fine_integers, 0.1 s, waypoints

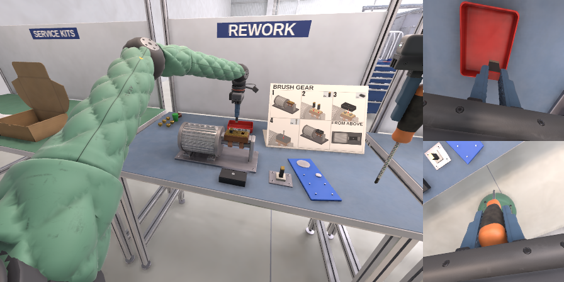R 578 -68 333, 1 0 -100, 4 -100 0, 29. L 988 464 96, 0 0 -100, -95 -30 0, 17. Base. Camera 139 53 449, 72 49 -49, 56 -83 0
57820,-6771,33257,-31382,-565,-84,2904,98798,46402,9559,25334,-18529,24,1702,0,0,0

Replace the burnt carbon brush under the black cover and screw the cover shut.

57839,-6720,33271,-31416,-730,-33,0,98898,46658,6809,25395,-18522,47,0,-5,55,3
